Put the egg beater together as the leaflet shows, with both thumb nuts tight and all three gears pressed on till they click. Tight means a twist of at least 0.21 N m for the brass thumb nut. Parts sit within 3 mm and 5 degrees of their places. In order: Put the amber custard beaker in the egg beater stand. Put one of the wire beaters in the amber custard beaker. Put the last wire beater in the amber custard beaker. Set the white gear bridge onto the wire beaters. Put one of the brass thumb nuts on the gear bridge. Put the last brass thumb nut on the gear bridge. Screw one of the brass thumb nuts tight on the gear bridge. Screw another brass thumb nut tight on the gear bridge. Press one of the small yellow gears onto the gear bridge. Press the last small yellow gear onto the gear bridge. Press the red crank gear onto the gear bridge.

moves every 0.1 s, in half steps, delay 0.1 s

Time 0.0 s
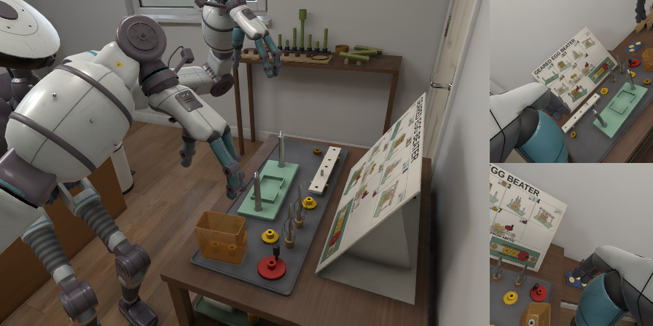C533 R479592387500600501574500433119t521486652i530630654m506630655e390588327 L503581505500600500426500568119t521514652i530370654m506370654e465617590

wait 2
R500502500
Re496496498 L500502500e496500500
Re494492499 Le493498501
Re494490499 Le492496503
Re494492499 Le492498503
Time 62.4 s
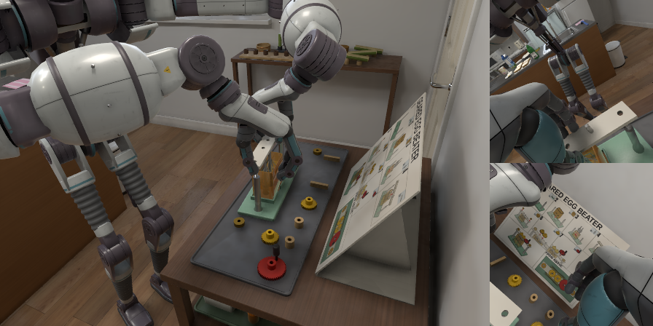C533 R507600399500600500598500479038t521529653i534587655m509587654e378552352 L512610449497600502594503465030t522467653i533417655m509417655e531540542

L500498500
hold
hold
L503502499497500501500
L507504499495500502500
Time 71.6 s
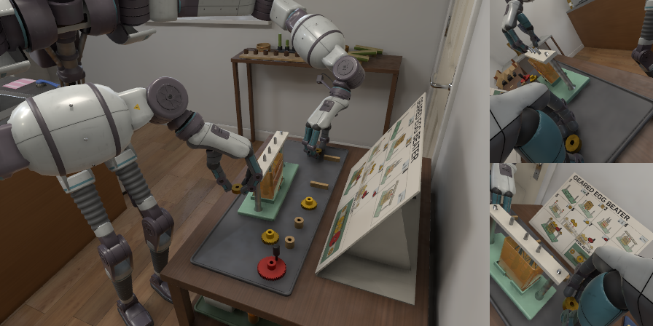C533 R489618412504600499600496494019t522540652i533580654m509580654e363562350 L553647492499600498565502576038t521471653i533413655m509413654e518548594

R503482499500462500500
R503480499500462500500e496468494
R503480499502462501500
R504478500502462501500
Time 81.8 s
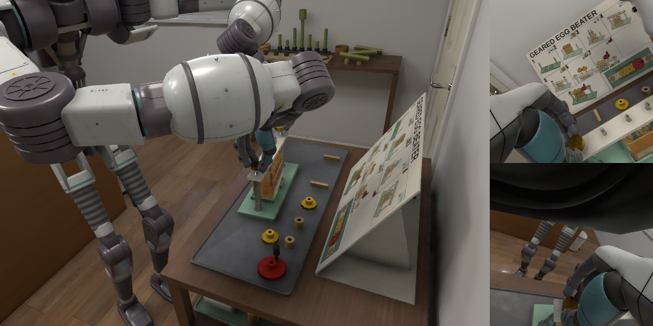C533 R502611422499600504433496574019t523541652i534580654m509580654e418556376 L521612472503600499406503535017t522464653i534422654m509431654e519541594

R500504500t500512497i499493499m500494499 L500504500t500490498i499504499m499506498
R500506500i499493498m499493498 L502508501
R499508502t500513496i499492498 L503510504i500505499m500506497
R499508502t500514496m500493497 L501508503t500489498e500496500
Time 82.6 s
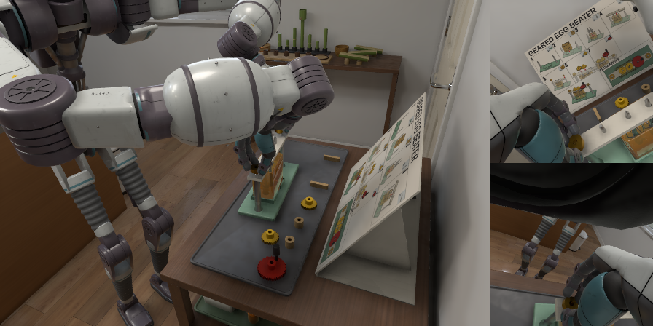C533 R502613423499600504433496575017t523541652i534578654m509578653e418557376 L521614472503600499406503535016t522464653i534422654m509432654e519541594

Lt500485496m499506498
Lt500484495i499506498m499507497
hold
L502504501i499507498
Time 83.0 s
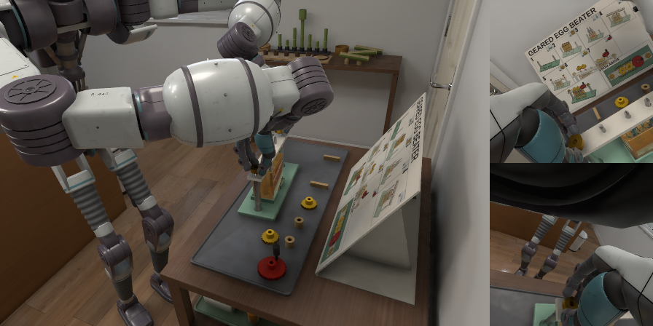C533 R502613423499600505433496575017t523541652i534578654m509578653e418557376 L521614472503600499406503535015t522463653i534422654m509432654e519541594

L503498499
L503492499
L501488498i498510498m500504499
L500490500
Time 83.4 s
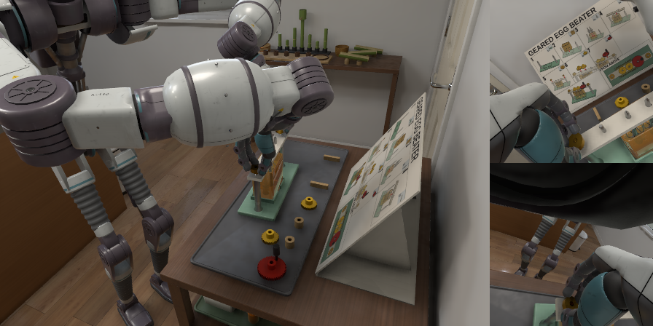C533 R502613423499600505433496575017t523541652i534578654m509578653e418557376 L521614472503600499406503535011t520460652i534421655m508436652e519541594

hold
Lt503486497i498511496m500504499
hold
hold
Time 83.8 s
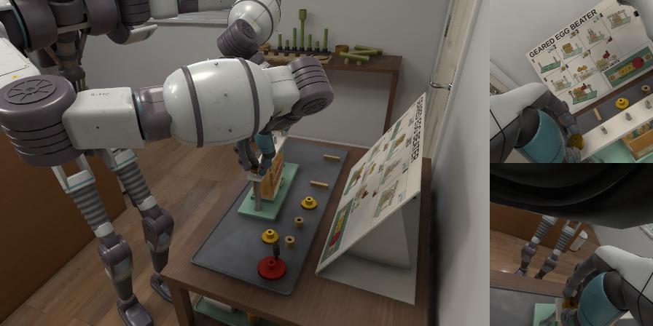C533 R502613423499600505433496575017t523541652i534578654m509578653e418557376 L521612472503600499406503535011t520460652i534422655m509436653e519541594

hold
L504500506501500503500
Ri498493498m500495499 L506500510502500505500
L506500507
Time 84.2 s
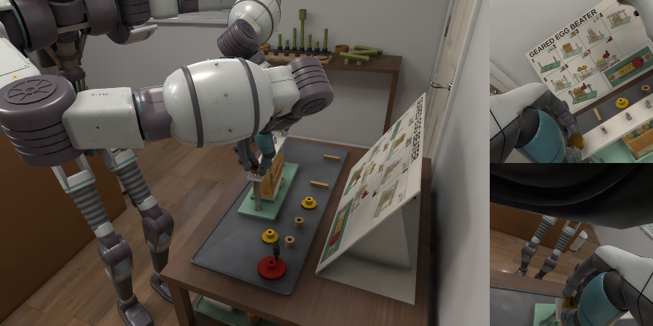C533 R502613423499600505433496575017t523541652i534578654m509578653e418557376 L521612473502600499406502535011t521461653i534422654m509437653e519541595

L503502504
L502504501
L501506498
L501506498
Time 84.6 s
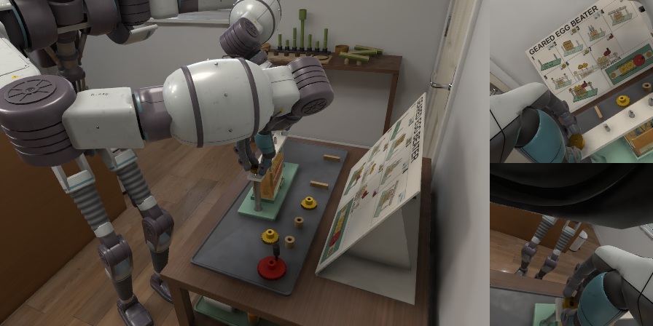C533 R502613423499600505433496575017t523541652i534578654m509578653e418557376 L521613474501600500406501535011t521461653i534422654m509437653e518540596

L500508500
L502508501t503485496i498512497m500502499
L502508501
L502506501
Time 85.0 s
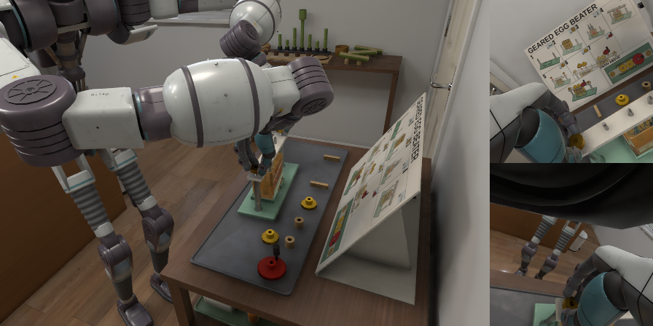C533 R502613423499600505433496575017t523541652i534578654m509578653e418557376 L521614474501600500406501535011t521461653i534422655m509437653e518541596

hold
L499502497
hold
Lt503489497i498510497m500502499
Lt501496499i499503499m500501500
Lt500501500i500499500m500499500
hold
Lt500501500i500499500m500499500
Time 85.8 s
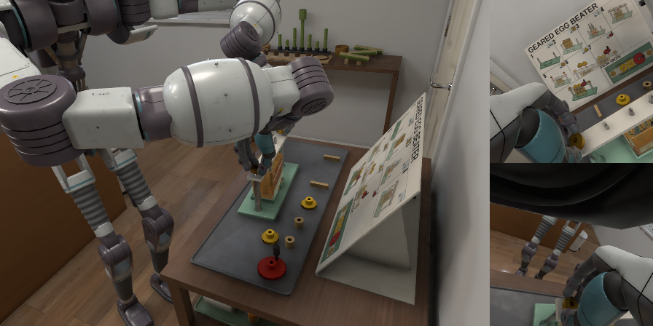C533 R502613423499600504433496574017t523541652i534578654m509578653e418557376 L522615474501600499406501535013t521461653i535420655m509436653e518541596

Lt500501500m500498500
Lt500503500i500497500m500496500
Lt501507500i499494499m500489500
Lt501509500i499491499m500483500
Li499494499m500479500
Lt500503500i500498500m500481501
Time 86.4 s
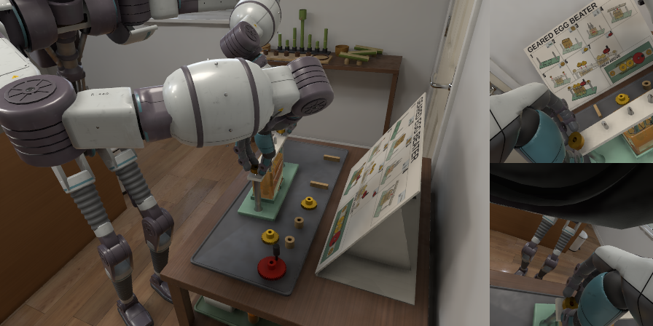C533 R502613423499600504433496575017t523541652i534578654m509578653e418557376 L521615474501600500406501535028t521468653i534414654m509426653e518541596

Li500502500m500493501
Lt500499500i500503500m500501501
L499500497499500497500m500504501
L498500495498500495500
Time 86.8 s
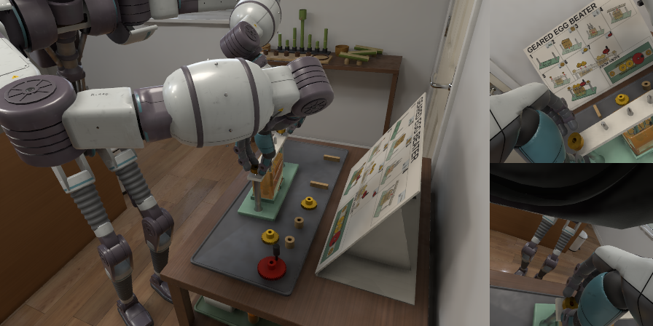C533 R502613423499600505433496575017t523541652i534578654m509578653e418557376 L521615474501600500406501535039t521471653i534413654m509411654e518541595

L497502492498500495500
L497502492500500496500
hold
hold
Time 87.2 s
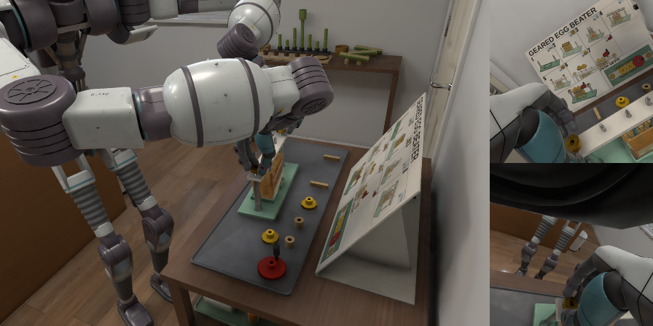C533 R502613423499600505433496575017t523541652i534578654m509578653e418557376 L521615472505600499407505535036t521470653i534414654m509413655e519542593

hold
Lt500498500i500502500m500503500
Lt500499500i500499500m500501500
Lt500494499i499502500m500503499
Lt500499500i500501500m500501500
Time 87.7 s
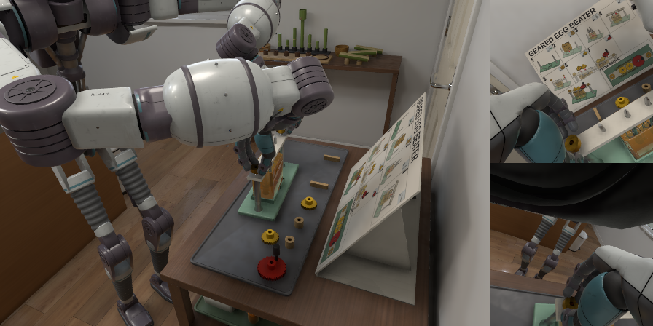C533 R502613423499600505433496575017t523541652i534578654m509578653e418557376 L521615472505600499407505535034t522469653i534414654m509415654e519542593

Lt500498500i500501500m500502500
Lt500493499i500503500m500504499
Lt500499500i500501500m500502500
Lt500498501i500503501m500504501
Lt500504501i500503501m500503501
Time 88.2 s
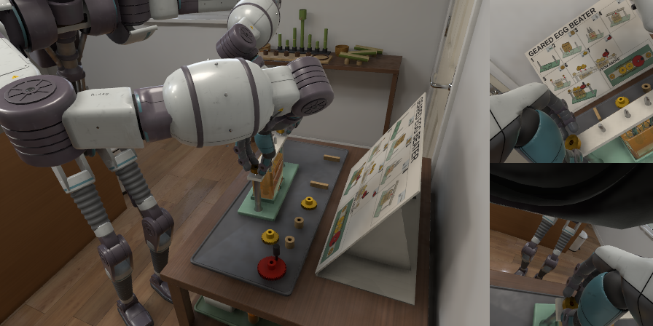C533 R502613423499600505433496575017t523541652i534578654m509578653e418557376 L521615472505600499407505535025t522464652i533417654m509419654e519542593

Li500504500m500505500
Rm500496499 Li500506500m500506500
Li500506500m500502500
Li500506500m500500499
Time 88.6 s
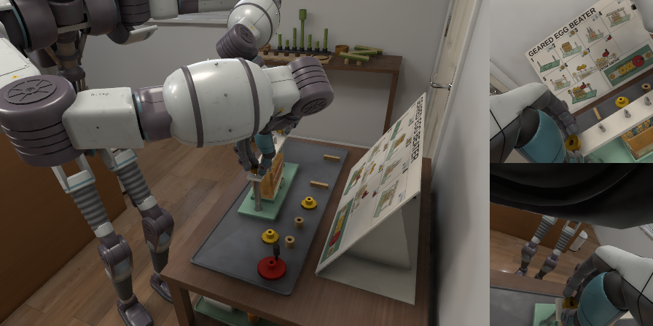C533 R502613423499600505433496575017t523541652i534578654m509578653e418557376 L521615472505600499407505535025t521467653i534421655m509423655e519542593

Lt500496499i500502499m500503498
Lt501490498i499503498m500506498
Lt501485496i499506497m500508497
Lt501485496i499507497m500508497
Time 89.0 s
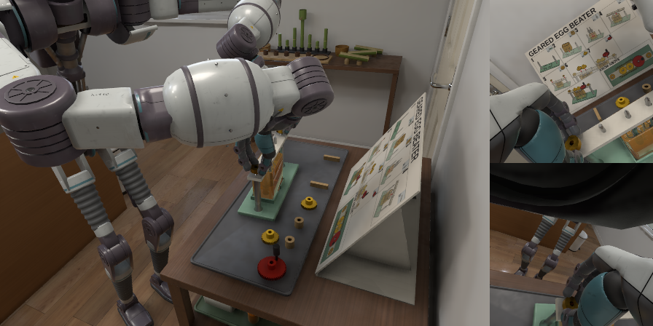C533 R502613423499600505433496574017t523541652i534578654m509579653e418557376 L521615472505600499407505535019t522464652i534423654m509424654e519542593

Li499508498m499509497
Lt501487497
hold
hold
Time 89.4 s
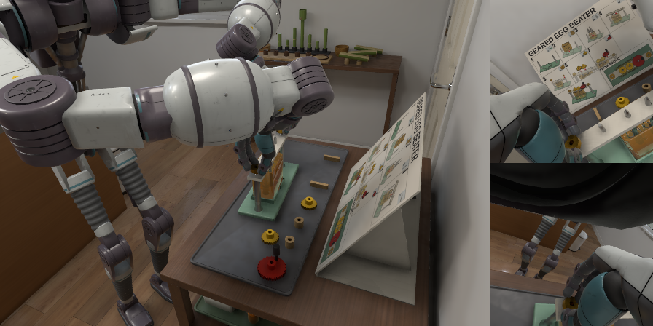C533 R502613423499600505433496574017t523541652i534578654m509579653e418557376 L521615472505600499407505535017t522462652i534424654m509425654e519542593

hold
R499504502501512503500t499515495i498492498 L500502500498510499500
R499502502501526503500 L500502500498524499500
R498502504499548502500e461508470 L500502500500548500500t501489497i499505498m500507497
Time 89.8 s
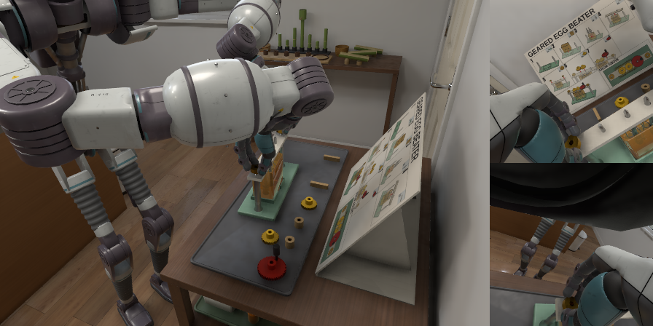C533 R502613423498600505436495576017t522541652i534578654m509579653e417558376 L521615472505600499408505538017t522462652i534425654m508425654e519542594

R498504504500568500500t500516495 L500502500500568500500t500487497i498506498m500508497
R498504504501574498500e428514451 L499502502499574502500t500486496
R498504504503572499500 L501502503499572502500
R500504504503570499500 L502502501498570504500
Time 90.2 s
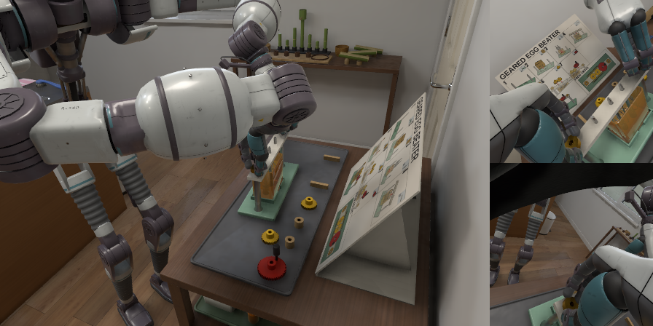C533 R502613422499600504473495596017t522541652i534578654m509578653e407560368 L521615472504600498432504573017t522462652i533425654m508425654e512540606

R500504504503566499500e430506460 L502502501496566503500
R500502504502562496500 L502502501497560501500
R503502504502560496500 L502502501499558502500
R503504504503558499500 L502502501499558502500e506492492
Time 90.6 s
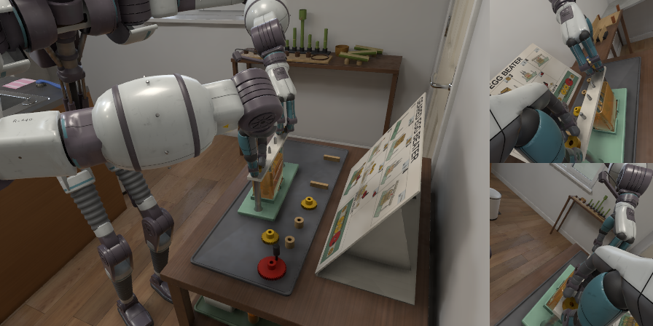C533 R501613422501600505521495598017t522541652i534578654m509578653e393560360 L521615473502600496473505596017t522462652i533425654m508426654e509539612

R503504504503558499500e451472472 L503502499499558502500
R503502504501558498500 L503502499501558503500
R503504504501558498500e461462479 L503502499501558503500
R503504504502558496500 L501502498501558503500t498486496m500508496
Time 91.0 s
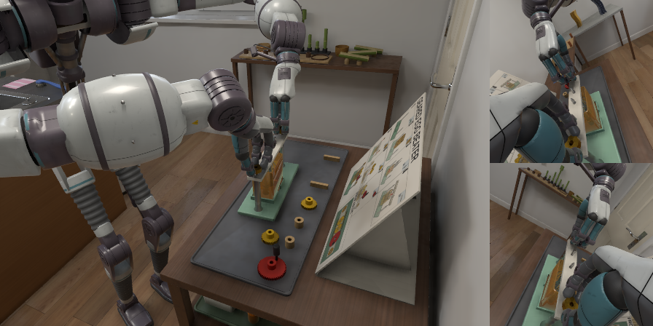C533 R501613422503600504559495580017t522541652i534578654m509578653e383555354 L521615473500600495515505599017t523462652i533425654m508426654e511538609

R504504502499560497500e477460487 L501500498500558500500
R504504502501560498500e487460490 L501502498500558500500
R504504502501558498500 L501500498502558501500
R504504502501560498500 L503500499502562501500
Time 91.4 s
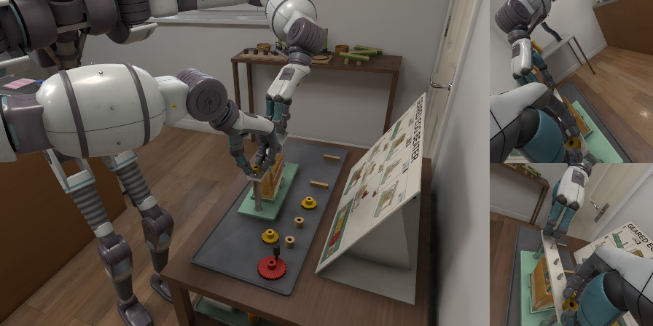C533 R501613423504600502587495548017t522540652i533577654m509578653e378547351 L521615473498600495554505584017t522463653i533425654m508426654e515539601

R504504502498564499500 L501502498502566501500e532502433
R504504500498568499500 L502500496502566501500
R506504501498574499500 L502500496503574499500
R504504500499584497500e551532524 L502502496503584499500e534502405
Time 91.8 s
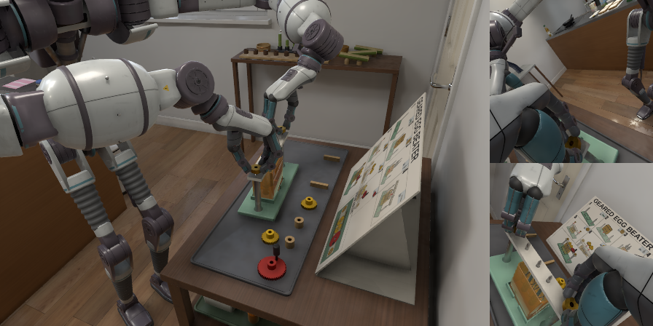C533 R501613423505600501600495505017t522540652i533577654m509578653e379549352 L522615472496600496586505551017t522463653i533425654m508426654e521540589

R505504498498594499500 L502502496504594500500
R507504499498602499500e594530549 L500500496505602498500e530496390
R505502498496590500500t501510497i499496499m500498500 L500500496504590497500t499491498i500503499m500505498
R504502497496552500500t500502500i500499500m500499500 L500500496504550497500t500498500i500501500m500501500
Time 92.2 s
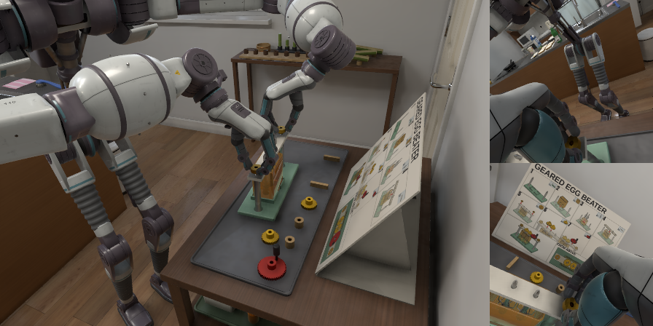C533 R501613423505600499582496442017t521540652i533577654m509578653e392556358 L521615472495600499599505488017t522463653i533425654m508426654e528540569

Rt501500500i500501500m500501500 Lt499501500i499500500m500499500
R502502496i500502500 Li499500500m500499500
Rt500501499m500502500 Lt499501500i500499500m500499500
Rt500500499i500502500m500502500 Lm500498500
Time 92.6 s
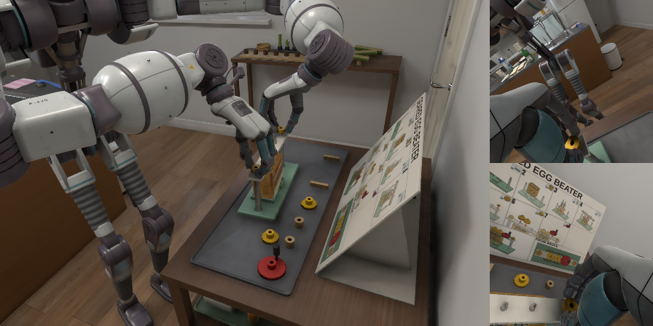C533 R501613423504600497567495426021t521537653i534578654m509579653e399558362 L521615472495600501594505466020t522465653i533424655m508425654e529540563

Rt500498499i500504500m500505500 Lt500503500i500496500m500496500
Rt500494500i500506500m500506500 Lt500507500i500491499m500490500
Rt500493500 Lt500506500i500490499
Rt500495501m500502501 Lt499503500i500494500m501494500
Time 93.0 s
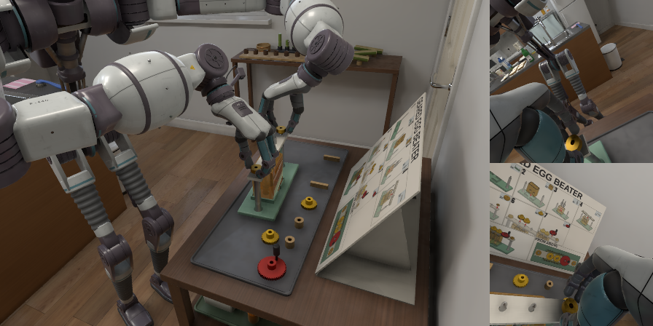C533 R501613423504600497567495426028t521534652i533583654m509583653e399558362 L521615472496600501594504467028t522468653i533419654m508420654e529540562

R500500500500498500500t500498501 Lt499499500i500499500
R500500500500472500500e475486484 L501500503500474500500
R499500502500432500500t500501500 L501500503500432500500t500499500i500501500
R496498500500408500500e414470453 L502500505499406502500e479498592
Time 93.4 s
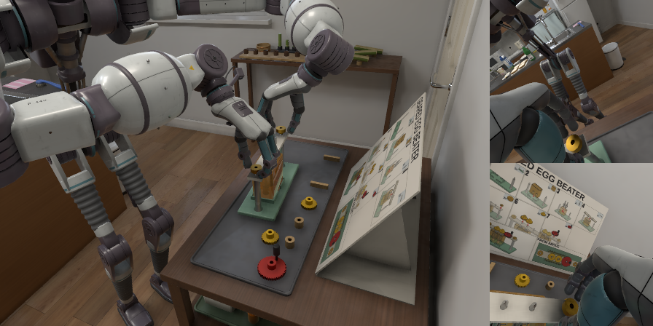C533 R502613423504600497572495431035t521529653i533585654m509585654e397557361 L521615472496600501596504473036t521470653i533414654m509415654e529540564

R493498501503400499500 L499500506499400502500
R496496498503406499500e428466466 L500498504497406501500
R499500497504418500500 L501500503497418501500
R500500496504428500500e472450484 L501500503497428501500
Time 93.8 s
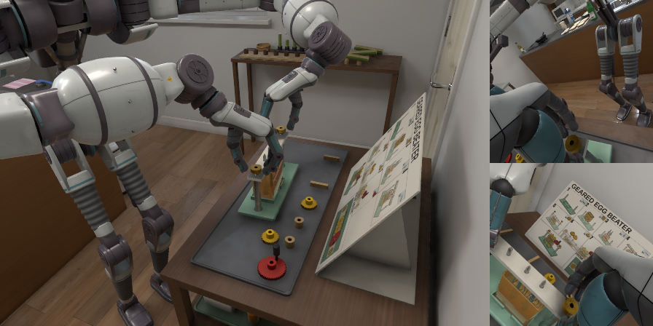C533 R501613423505600498600495492035t521530653i533585654m509585654e382551353 L522615472496600499592504540035t521470653i533414654m509415654e524540583

R500502496504434500500 L501502503497434501500
R502498496504438500500 L499500502497438501500
R501498498504440500500 L496500503497440501500
R503498499503442499500 L497500501496440498500e470490554
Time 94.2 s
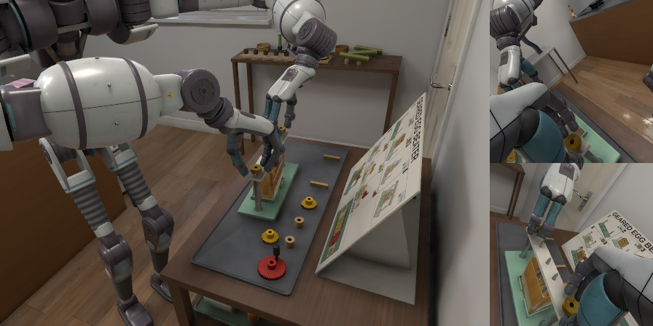C533 R501613423505600501591495540035t521530653i533585654m509585654e379542351 L522615473497600497562504578035t521470653i533414654m509415654e517539597

R503500499502442501500e516538508 L499500502498442499500
R504500502502442501500e521574517 L497500501498442499500
R504500502502442501500e525594523 L497500501498442499500
R502500501502442501500e534592531 L498498499498442499500
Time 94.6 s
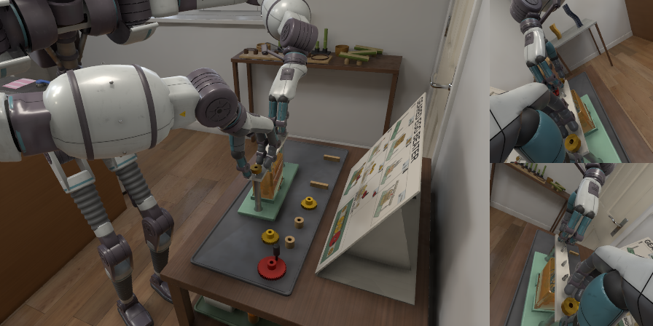C533 R502613423505600503567495574035t521530653i533585654m509585654e381550353 L522615473499600496524504597035t521470653i533414654m509415654e512538607

R500504500501442503500e545578537 L497500501498442499500
R502500501501442503500 L496498500498444499500
R502502501499442502500 L496502500498444499500
R502502501499442502500t500502500i500499500m500498500 L498502499499442497500t500499500m500501500e499514502
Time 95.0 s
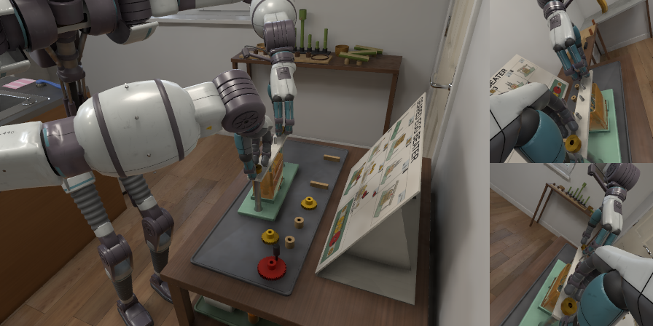C533 R502613423503600506531494595035t521530653i533585654m509585654e389565359 L521615473500600496483504598035t521470653i533414654m509415654e509537611

R502502501499438502500t500505500i500496500m500495500 L498500499501436498500t500496500i500504500m500504500
R504500502499432502500 L498500499501432498500
R504500500499426502500t500504500i500496500m500495500e580480547 L499498497499428497500t500496500i500504500m500504500
R504502502496418503500t500504500i500496500m500495500 L499500497499418497500t500496500i500504500m500504500
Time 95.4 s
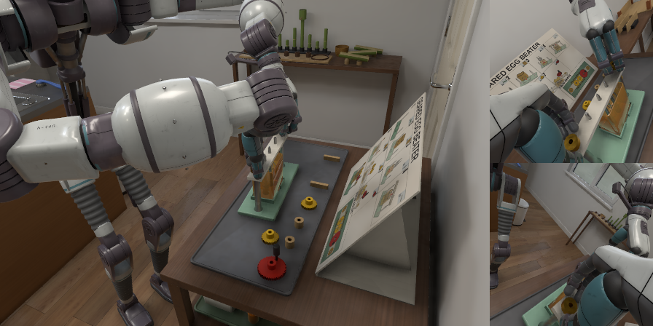C533 R502613423501600507486494599027t521534653i533582654m509581654e402565366 L521615473502600497441504581029t521467653i533417654m509418654e510540609

R501500503496410503500t500504500i500496500m500495500e586460556 L502502496501410498500i500504500m500504500
R500500504498436504500t500504500i500496500m500501500e561458540 L502500496502434496500t500497500i500504500m500505500e540526426
Rt500501500i500501500m500499500e528464516 Lt500499500i500504500m500505500
Rt500505499i499497499m500497499 L496500498503496499500t500501500i500504500m500505500
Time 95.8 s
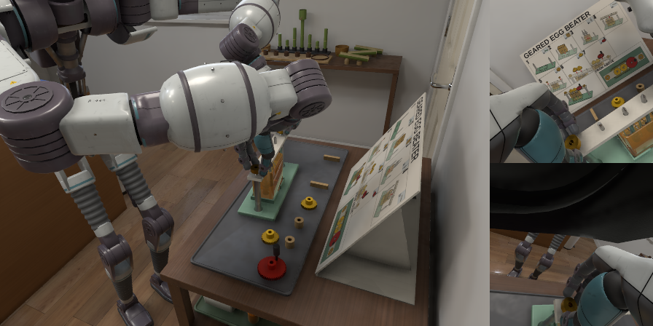C533 R502613423498600506436494577021t522537653i534579655m509577655e417559376 L521615472504600497408504538022t521464653i533421654m509422654e518544596

R497500501497502501500t501510497i499494498m500493498 L498500499503504499500i500504500m500499500
Rm500495498 Lt500497499i500499500m500502499
R500500500500506500500t501511497m500496498 L498500499500506500500t501490498i499503499m500505498
R498500499500534500500i499495499 L497500501500534500500t501486497i499505498m499507498
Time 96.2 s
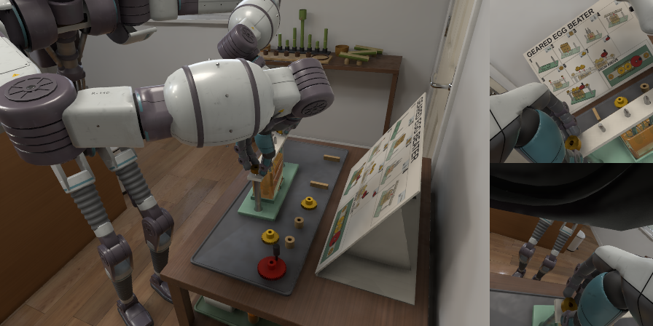C533 R502613423497600505435495576018t521538653i533578654m509575654e418557376 L521615472504600499407505537021t521465653i534424655m509424655e518545595

R498500499500570500500t501511497 L499500502500570500500
R496498498501584498500t502513496i499493498m500495498 L499500502498584499500t501487497m500507498
R497498501501578498500t502515496m499494498 L499500502497578501500t501486496i499506498m500507497
R497500501503572499500t503516495i499492497 L502500501497572501500t501484495i499507498m500509496
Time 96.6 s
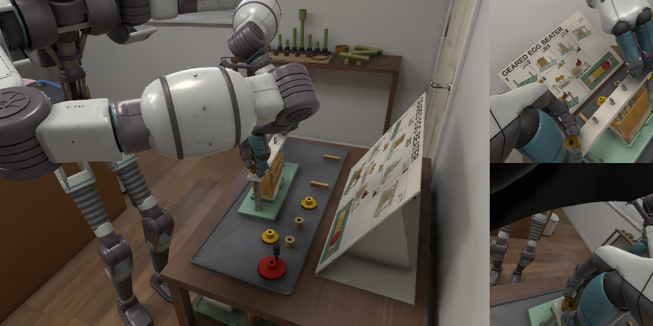C533 R502613423499600505471495595018t521539653i533578654m509575654e408560369 L521615472504600498429504571017t522462653i534425654m509425655e512542606

R497498501503566499500i499493498e428508459 L502500501499566502500i499508498
R497498501502562496500 L500500500499560502500
R499498502502558496500 L500500500498558504500
R498498504502558496500e443494471 L502500501498558504500
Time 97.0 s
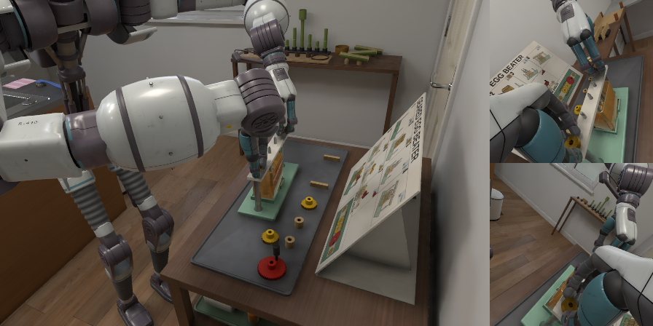C533 R502613423501600505519495598017t521539653i534578654m508575654e394562361 L521615473502600497471504596016t522462653i534425654m509425654e509540612

R498500504503558499500 L502500501499558502500
R498498504501560498500 L502500501500560500500e516496481
R498498504501560498500 L500500500500560500500
R498498504501560498500e463470480 L501498498499560502500
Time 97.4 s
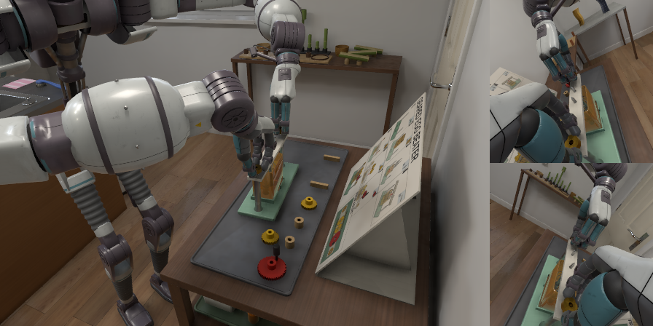C533 R502613422503600504558495581017t521538653i534578654m508574654e383560355 L522615473500600495513505599016t522462653i534425654m509425654e510540609

R498498504501562498500e473454483 L501498498499562502500
R498500504501562498500 L500498500502564501500
R498500504499562497500 L500498500502564501500
R500500504499566497500 L501500498502566501500
